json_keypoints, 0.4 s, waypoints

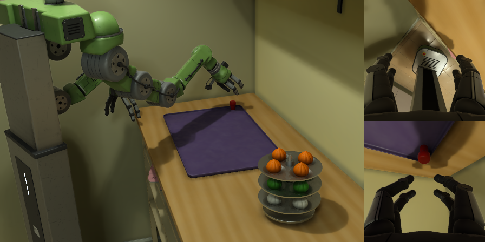R 799 -28 954, 68 -5 -73, 7 100 0, 40, tips 18 -28 147, 18 28 146, -18 28 147, -18 -28 147. L 344 194 901, 0 0 -100, 31 -95 0, 126, tips 18 74 147, 18 -74 147, -18 -74 147, -18 74 147. Base. Camera -632 -1531 1663, 55 74 -38, 78 -62 -6
{"right": {"points": [717.2, -22.1, 1041.9, 796.8, -57.9, 954.2, 800.9, 2.4, 954.0], "thumb": [18.3, -28.5, 147.2], "index": [18.4, 28.0, 146.3], "middle": [-18.4, 28.5, 146.9], "ring": [-18.4, -28.0, 146.7]}, "left": {"points": [344.5, 193.9, 1021.0, 366.5, 124.3, 901.0, 321.9, 263.4, 901.1], "thumb": [18.4, 74.0, 146.6], "index": [18.4, -74.1, 146.5], "middle": [-18.4, -74.1, 146.5], "ring": [-18.4, 74.1, 146.5]}, "base": [0.0, 0.0, 0.000]}

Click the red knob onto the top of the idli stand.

{"right": {"points": [717.1, -22.6, 992.2, 796.6, -58.4, 904.4, 800.7, 1.9, 904.3], "index": [18.4, 28.0, 146.7], "middle": [-18.4, 28.4, 147.0], "ring": [-18.4, -28.2, 147.1]}, "left": {"points": [344.5, 193.9, 1021.1, 366.4, 124.3, 901.0, 321.8, 263.4, 901.1]}}
